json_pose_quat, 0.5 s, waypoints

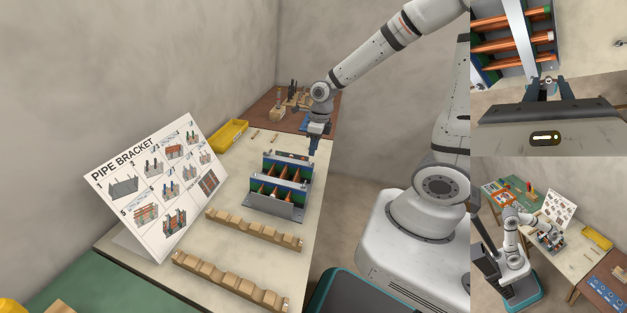R 412 -50 131, 0 -1 -100, 17 -98 1, 37. Base. Camera 185 661 558, 55 -63 -54, -77 -64 -4
{"arm": {"position": [0.412, -0.050, 0.131], "rotation": [0.005, 0.996, 0.086, 0.000], "gripper": 0.037}, "base": [0.000, 0.000, 0.000]}

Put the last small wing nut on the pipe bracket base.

{"arm": {"position": [0.401, -0.013, 0.131], "rotation": [0.006, 0.999, 0.051, 0.002], "gripper": 0.000}}
